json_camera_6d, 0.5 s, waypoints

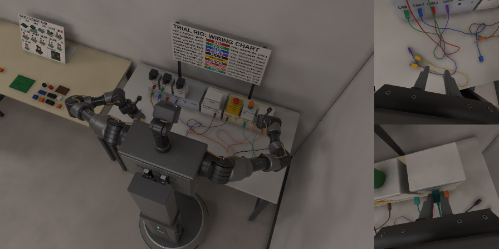R 480 -17 1940, 19 0 98, 93 32 -18, 17. L -293 -59 1930, 28 21 94, 69 63 -35, 36. Base. Camera 1874, -1 -48 -88
{"right": {"position": [0.480, -0.017, 1.940], "rotation": [0.317, -0.947, -0.058, 0.929, 0.322, -0.185], "gripper": 0.017}, "left": {"position": [-0.293, -0.059, 1.930], "rotation": [0.666, -0.745, -0.030, 0.691, 0.632, -0.351], "gripper": 0.036}, "base": [0.000, 0.000, 0.000]}

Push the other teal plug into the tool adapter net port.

{"right": {"position": [0.484, -0.027, 1.946], "rotation": [0.316, -0.947, -0.060, 0.929, 0.322, -0.184], "gripper": 0.000}, "left": {"position": [-0.292, -0.059, 1.931], "rotation": [0.666, -0.745, -0.029, 0.691, 0.631, -0.352], "gripper": 0.036}, "base": [0.000, 0.000, -0.001]}
